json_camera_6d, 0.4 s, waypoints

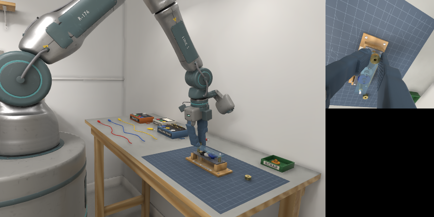R 146 129 857, 8 95 28, 77 -24 59, 19. Base. Camera 344, 4 -98 -17
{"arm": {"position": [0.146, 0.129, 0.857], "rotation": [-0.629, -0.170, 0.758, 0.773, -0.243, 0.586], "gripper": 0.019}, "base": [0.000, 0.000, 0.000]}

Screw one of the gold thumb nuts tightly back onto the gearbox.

{"arm": {"position": [0.147, 0.130, 0.854], "rotation": [-0.128, -0.180, 0.975, 0.984, -0.149, 0.102], "gripper": 0.000}, "base": [0.000, 0.000, 0.000]}
